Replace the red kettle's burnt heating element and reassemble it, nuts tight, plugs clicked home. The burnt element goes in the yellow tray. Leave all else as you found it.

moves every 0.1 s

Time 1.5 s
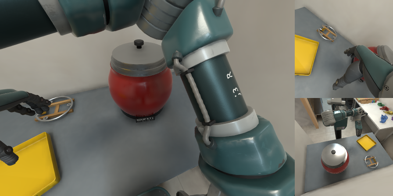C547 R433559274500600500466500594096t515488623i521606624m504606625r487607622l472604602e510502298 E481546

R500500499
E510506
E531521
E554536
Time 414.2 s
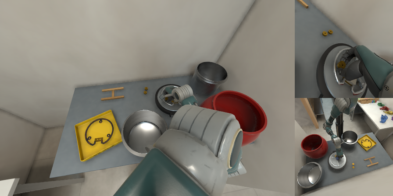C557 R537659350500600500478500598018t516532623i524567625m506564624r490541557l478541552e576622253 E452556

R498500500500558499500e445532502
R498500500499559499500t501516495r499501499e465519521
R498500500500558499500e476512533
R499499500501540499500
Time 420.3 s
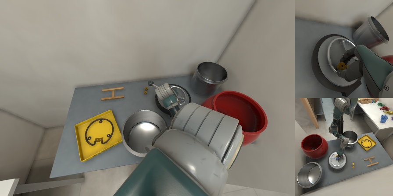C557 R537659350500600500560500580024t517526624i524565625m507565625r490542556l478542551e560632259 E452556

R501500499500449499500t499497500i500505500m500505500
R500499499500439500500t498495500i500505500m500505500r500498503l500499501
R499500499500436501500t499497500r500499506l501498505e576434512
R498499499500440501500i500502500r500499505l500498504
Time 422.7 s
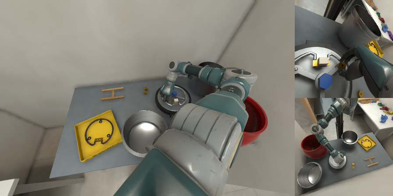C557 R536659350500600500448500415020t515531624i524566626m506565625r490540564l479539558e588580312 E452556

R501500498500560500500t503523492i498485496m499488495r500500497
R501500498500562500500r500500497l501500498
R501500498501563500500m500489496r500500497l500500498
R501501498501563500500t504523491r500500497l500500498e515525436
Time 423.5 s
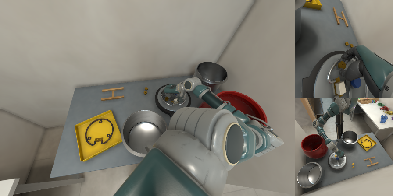C557 R537659350500600500421500561018t514532624i525565626m506565625r490541558l479541552e596602267 E452556

R500501499500556500500t505521492i497485495r500501499l500501499
R499501499500558499500e442556465
R499501500500559499500
R499501499500560499500m499490496r499501499e434545491
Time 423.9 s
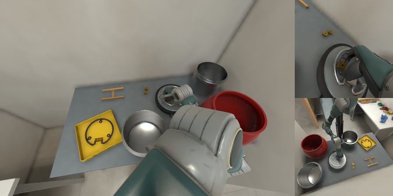C557 R537659350499600500488500599018t514531624i525565626m506564625r490542557l478542551e575623253 E452556

R499501499500560499500e452529511
R500500500500562499500t506523492m500489496r500501499e459521526
R501500500500550499500e466515526
R500499500500527499500t510523492
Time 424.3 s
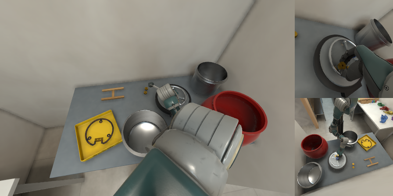C557 R537659350499600500563500577018t509531623i525563625m507565625r490543556l478542551e558633259 E452556

R501499499t513522492i497489496
Rt515520494i497491497m499489496
Rt516519494i497492497m499490496
R501500499500500499500t507510498i499495499m499495498
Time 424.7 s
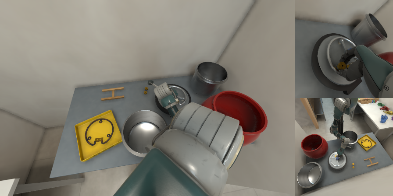C557 R537659350499600500568500573018t510531624i525563625m507565625r490543556l478542551e556633260 E452556

R500500499500499499500t498500500i500499500m501500500
R500500500500494500500t498500500i500500499m500501500
R500500500500486500500t499499499i500501499m500502500
R500500499500475500500t500499499i500502500m500503500
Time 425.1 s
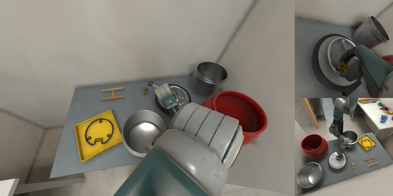C557 R537659350500600500561500579022t508529624i525564625m507566625r490543556l478542551e559632259 E452556

R501500499500462500500t500498499i500503500m500503500e549476490
R501499499500454500500t503494500i499506500m500505500r500500503l500499501
R501499499500450501500t504494501i499505500r500499504l501497503
R500499499500450501500t505496501r500498507l501498505e563447509
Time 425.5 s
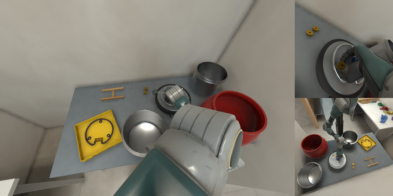C557 R537659350501600499507501600032t511524623i524570625m507571625r490542558l478540553e580620257 E452556

R499499500501450501500l500499503
R499499500501452501500t503505501i500496501m499495500r500499506l500500505
R499499500500454501500
R499498500500461501500i500495500m500495500
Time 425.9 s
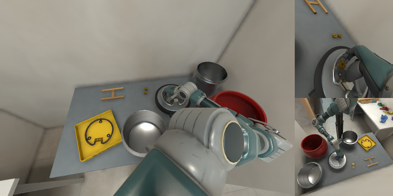C557 R537659350501600500443500582028t515526625i524569626m506568625r490540566l479539559e600595268 E452556

R498499500500478501500t500505500i499499499m500495500e512469524
R498499500500496501500t500504499i499494499m500498499e499502500
R499499498500510501500t501511497i499491498m500496498r500500497l500500498e488531479
R499499498500521500500t502520493i499487497m500492496l501500497e478547468
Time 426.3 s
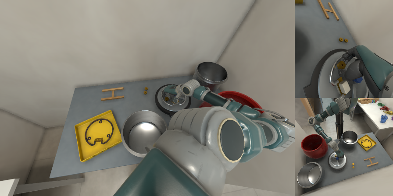C557 R537659350500600500432500574021t515530624i524567626m506565625r490540566l479539559e602592269 E452556

R499499498500535500500t503520493i498487496r500500497
R498499499500545499500t504520492i497485495m499490496r500500497l501501497e455560466
R498499499500549499500t506520493r500500497
R498499499500550499500t508519493r500500497l500500498
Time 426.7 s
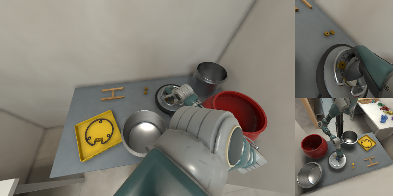C557 R537659350500600500482500598016t509533623i524565625m506564624r490540561l479540555e585615256 E452556

R499498499500550500500t511519493i498488496r500500497l500500498
R498498499500551500500t514518494i497487496m500493497l500500498e439538505
R497498499500551499500t515517494m500495498r500501497l500501498e446529516
R495497500500545499500e464517525
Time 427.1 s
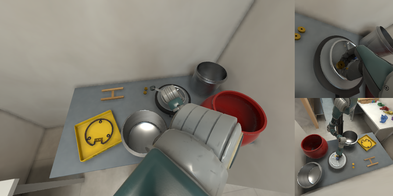C557 R537660350499600500550501587008t507538621i524565625m505556621r491540558l479540552e561631256 E452556

R494497501501527499500t510516494i498485496m500496499l500501499e483507520
Rt508513496i499487497m500498500r499501499l500501499
Rt507511497
Rt507507499i498490498m500501502r499501499
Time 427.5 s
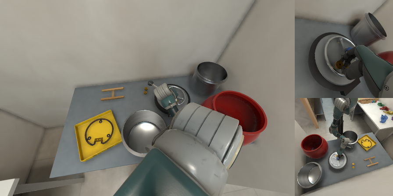C557 R537659350500600500569500572003t509541621i524563625m506554621r490542557l478541551e557633260 E452556

R497495502t507504500i498491498m500502502
R498486501t506497501i499497499m501507502r500500502l500499501
R498475501500499500500t506487502i500505499m501514502r500499504l501499503
R497463501500497500500t505481502i500510499m501516502r500498508l501498507
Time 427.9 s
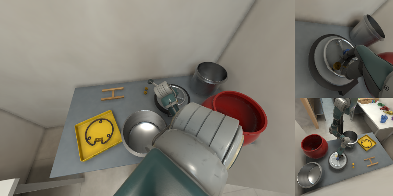C557 R536655350500600500569500573010t514537623i523562625m506562624r490541558l478541552e557633262 E452556

R496465500500491500500i500511500
R493480499500475500500t500491501e526489502
R488497497500461500500r500500502l500500502e540482490
R485504497500453500500r500500502
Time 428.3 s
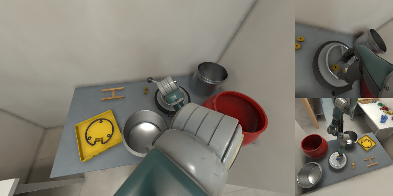C557 R534646350500600500543500590037t515521624i523573625m507573625r490540565l479539558e566629263 E452556

R482503499500451500500l500500501
R480502503500450500500
R478503506500450501500
R477503509500451501500
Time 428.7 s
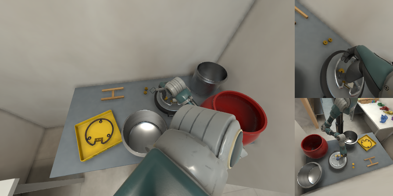C557 R526647351501600500476500597038t515520625i523573625m507573625r490540566l478539559e583617265 E452556

R475502512500451501500
R471502518500451501500
R467503525500451501500
R463503534500454501500
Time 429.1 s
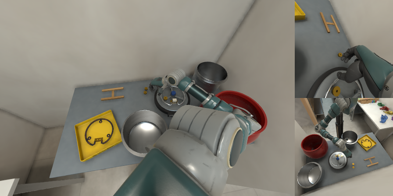C557 R514649358501600499419501559038t515520625i523573625m507573625r490540566l478539559e591602287 E452556

R463507539501461501500
R469518538501473501500
R476532532501484501500
R483543524500492501500
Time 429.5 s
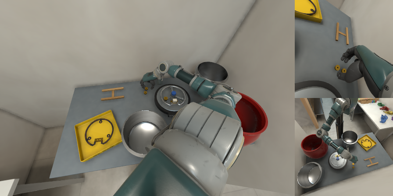C557 R503654370500600500403500523038t515520625i523573625m507573625r490540566l478539559e579598309 E452556

R488545518500495500500
R492538512501497500500
R494526508
R497513503
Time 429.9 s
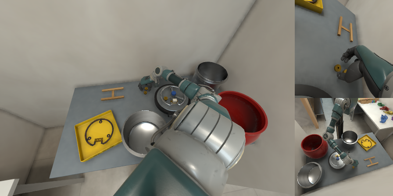C557 R498672378500600500401500516038t515520625i523573625m507573625r490540566l478539559e567606312 E452556

hold
hold
R501506499500500500500t500501500m500499500
R502512500
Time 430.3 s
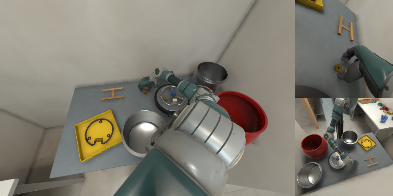C557 R497673379500600500401500516038t515520625i523573625m507573625r490540566l478539559e566607312 E452556

R502516500
R501515500
R500509499
R500503498
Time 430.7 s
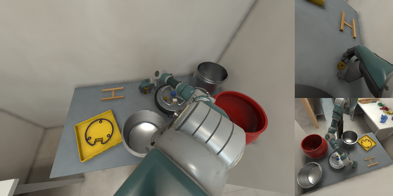C557 R498680379500600500401500516036t515521625i523573625m507572625r490540566l478539559e563609311 E452556

hold
Rt500503500i500498500m500497500
Rt500506500i500493500m500495500
Ri500490500m500495500
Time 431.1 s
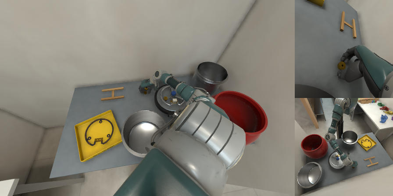C557 R498680379500600500401500516031t515524625i523570625m507569625r490540566l478539559e563609311 E452556

Rt500505500i500496500m500495500
Rt500505500i500496500m500495500
Rt500502500i500499500m500499500
Rt500506498i500497499m499498498r500501498l500500499
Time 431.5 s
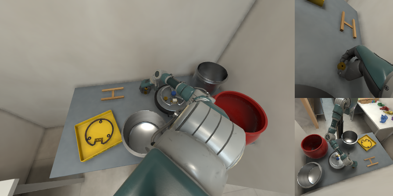C557 R498680379500600500401500516023t515527625i524565625m507565626r490540566l478539559e563609311 E452556

Rt501510497i499496499m499496498r500500497l501500497
hold
Rt501509498i499495499m500495499r500500497l501501497
Rt500509498i500494499r500500497
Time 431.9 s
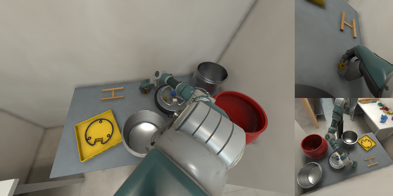C557 R498680379500600500401500516021t515529624i523565625m506565625r490540563l479540556e563609311 E452556

Rr500500497l500500498
Rt500510497m500495498r500500497l500500498
R500498499t501511497l500500498
R500490499r500501497l500501498
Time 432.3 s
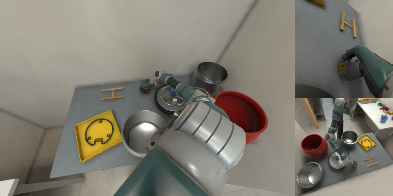C557 R498680379500600500401500516020t515529624i524564625m506565625r490540559l479540554e563609311 E452556

R500481499t501511497i499494498m500494498l500501498
R501474498r500501498
R503471499500498500500t501512497r500501499l500501499
R508468501500494500500t501514496i499494498r500501499l500501499
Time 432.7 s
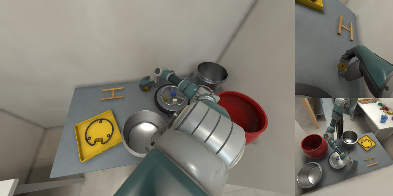C557 R498671379500600500401500515020t515529624i524563625m506565625r490541557l478541552e567606312 E452556

R514465503500489500500r500501499
R521460503500484500500m500493497r500501499
R527457503500479500500r500501499
R536463502500472500500
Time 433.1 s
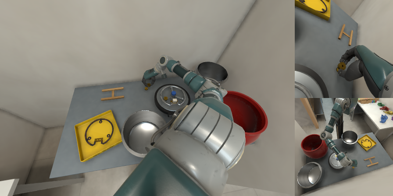C557 R506655381500600501400500494020t515529624i524563625m507564625r490542556l478542551e572597316 E452556

R544474499500467500500
R550484494499462500500
R553490489499460500500
R554493484500459500500
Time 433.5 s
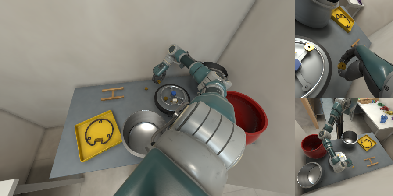C557 R525648379499600500415500447020t515529624i524563625m507564625r490543556l478542551e573589320 E452556

R553494479500459499500
R551495474500461499500e514479501
R547496471499463499500e520468498
R540498471499469499500t502513497i498493498e520466498
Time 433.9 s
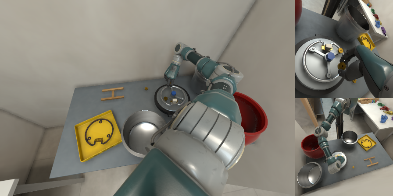C557 R545646371499600501456500410020t515529624i524563625m507564625r490543556l478542551e579579320 E452556

R532499473500475499500e518471495
R527500474500478499500
R525498473499479499500
R525496471499479500500
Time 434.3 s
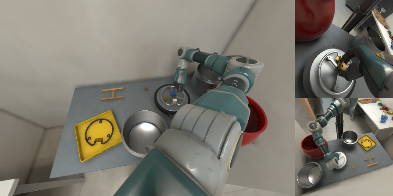C557 R557646361500600500488500401020t516529624i523563625m507564625r490543556l478542551e586570317 E452556

R525497472500480500500
R521505478500484500500
R513515485500490499500t501514496m499494498
R506521492500495499500
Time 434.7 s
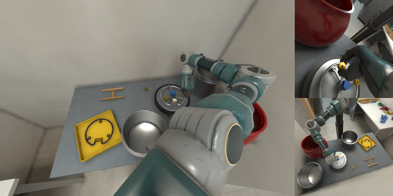C557 R566648352500600500510500401020t516529624i523563625m507564625r490543556l478542551e592574309 E452556

R502520497
R500511500
hold
R500499499500500500500
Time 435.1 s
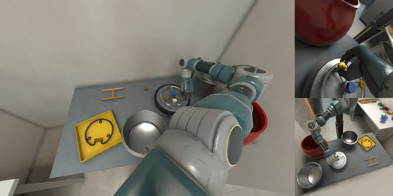C557 R566654352500600500512500401020t516529624i523563625m506564625r490543556l478542551e591574310 E452556

R500499498
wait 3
R499499498
hold
hold
